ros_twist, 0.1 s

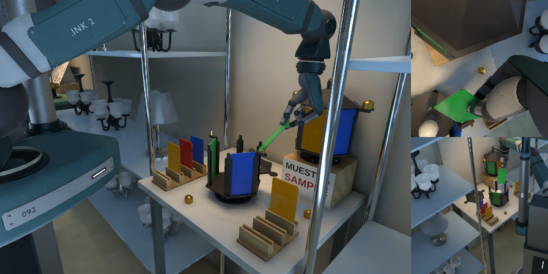R 448 472 239, -64 -4 -77, 77 -4 -64, 0, tips 15 40 124, 16 53 126, 6 45 62. Base. Camera 502 -223 427, -36 88 -32, 93 38 0

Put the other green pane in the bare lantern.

twist: {linear: {x: -0.081, y: -0.001, z: 0.034}, angular: {x: 0.00, y: 0.00, z: 0.00}}
gripper: {position: 0.000}
thumb: {thumb_x: 0.006, thumb_y: -0.009, thumb_z: 0.000}
index: {index_x: 0.001, index_y: 0.009, index_z: 0.010}
middle: {middle_x: 0.000, middle_y: 0.000, middle_z: 0.000}
cmd_vel: {linear: {x: 0.000, y: 0.000}, angular: {z: 0.00}}
